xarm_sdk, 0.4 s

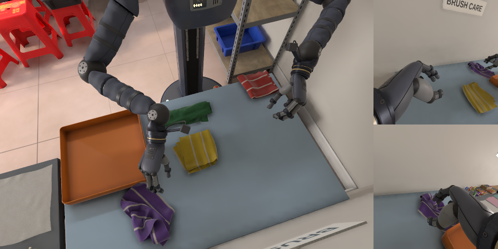R 653 -314 128, 48 7 -88, 69 -65 32, 45, tips 15 17 124, 24 77 125, 6 77 125, -10 40 66, -21 39 60. L 543 114 195, 13 -70 -70, -98 1 -19, 30, tips 15 -24 124, 24 -69 125, 6 -70 125, -10 -40 66, -22 -39 59. Base. Camera 829 -262 847, -44 10 -89, 28 96 -3
right.set_servo_cartesian([653.2, -314.5, 128.4, 159.7, -21.0, 54.5])
right.set_gripper_position(397)
right.move_thumb(14.8, 16.9, 124.4)
right.move_index(24.0, 77.0, 125.5)
right.move_middle(6.5, 76.5, 125.2)
right.move_ring(-9.8, 40.1, 66.2)
right.move_little(-21.4, 38.7, 59.8)
left.set_servo_cartesian([543.2, 113.9, 195.4, -164.8, -43.4, -101.2])
left.set_gripper_position(265)
left.move_thumb(15.0, -24.4, 124.3)
left.move_index(23.6, -69.2, 125.3)
left.move_middle(6.1, -69.5, 125.3)
left.move_ring(-9.8, -40.5, 65.8)
left.move_little(-21.7, -39.1, 59.2)
base.move(0.0, 0.0, 0.0)

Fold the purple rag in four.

right.set_servo_cartesian([689.6, -347.9, 110.6, 167.2, -30.3, 37.2])
right.set_gripper_position(395)
right.move_thumb(14.9, 16.5, 124.4)
right.move_index(24.0, 77.1, 125.5)
right.move_middle(6.5, 76.6, 125.2)
right.move_ring(-9.8, 39.9, 66.1)
right.move_little(-21.0, 38.8, 59.1)
left.set_servo_cartesian([546.8, 115.2, 198.4, -168.8, -53.9, -93.9])
left.set_gripper_position(267)
left.move_thumb(15.1, -24.2, 124.3)
left.move_index(23.6, -69.3, 125.3)
left.move_middle(6.0, -69.6, 125.2)
left.move_ring(-9.8, -40.5, 65.4)
left.move_little(-21.5, -39.1, 59.3)
